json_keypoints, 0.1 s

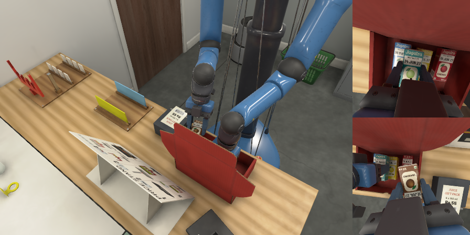R 487 -146 161, 35 0 -94, 0 -100 0, 48. L 565 -26 71, 20 -5 -98, -28 -96 0, 48. Base. Camera 1035 41 905, -59 -29 -76, -37 93 -7
{"right": {"points": [445.0, -145.5, 273.7, 486.5, -111.6, 161.1, 486.6, -179.5, 161.2]}, "left": {"points": [541.5, -19.1, 188.4, 555.6, -58.1, 70.8, 574.6, 7.0, 71.0]}, "base": [0.0, 0.0, 0.000]}

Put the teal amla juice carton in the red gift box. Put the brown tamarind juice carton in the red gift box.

{"right": {"points": [444.4, -145.5, 274.4, 486.0, -112.8, 161.8, 486.1, -178.3, 161.9]}, "left": {"points": [540.2, -19.8, 185.4, 553.0, -65.8, 67.8, 576.1, 13.8, 68.4]}, "base": [0.0, -0.1, 0.000]}
